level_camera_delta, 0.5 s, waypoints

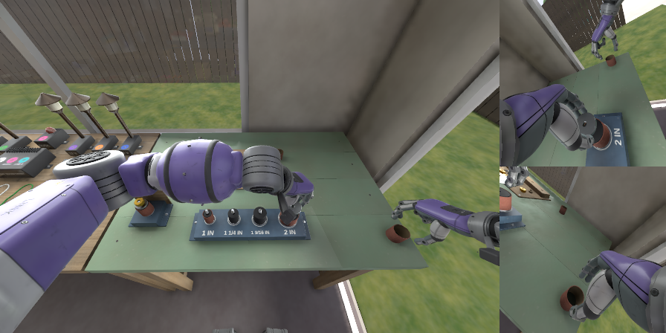R 445 461 186, -1 100 0, -19 0 98, 57, tips 15 11 124, 24 82 125, 6 83 125, -10 40 66. L 119 415 229, 0 100 0, -87 0 -50, 42, tips 15 -19 124, 24 -76 125, 6 -75 125, -10 -43 56. Base. Head 0 48. Camera 528, 0 74 67, 100 0 0

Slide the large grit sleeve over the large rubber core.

R503505500500502499501t500500500i500500500m500500500r500500499 L500502500500500500485t501487498i499507499m500506499r500500500 B500500500
